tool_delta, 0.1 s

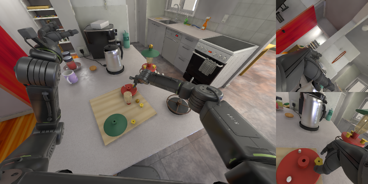R -30 487 524, -37 93 4, 1 -4 100, 24, tips 13 14 105, 13 64 106, 5 37 62, -8 34 56, -18 33 50. L -265 89 393, 43 -17 89, 90 12 -41, 81, tips 13 10 103, 18 -89 104, 3 -89 105, -11 -90 102, -24 -88 86. Base. Camera 1485, 0 74 67, 100 0 0

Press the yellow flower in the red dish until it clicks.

R501499495500497500499t500499500m500500500l500500500 L500500500 B500500500
